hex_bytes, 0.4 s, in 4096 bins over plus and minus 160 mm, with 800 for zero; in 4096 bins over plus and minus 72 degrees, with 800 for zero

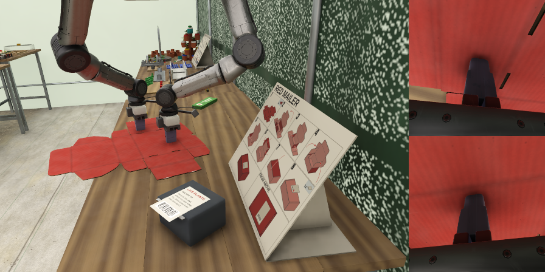R -147 462 1079, 0 100 0, 40 1 -92, 0. L -293 462 1220, 0 100 0, 40 0 -92, 0. Base. Camera 1277, -2 39 92, 100 4 0

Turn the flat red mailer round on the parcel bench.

7938528017FD8028A0FFF8848048017FE80089EFC2800800800
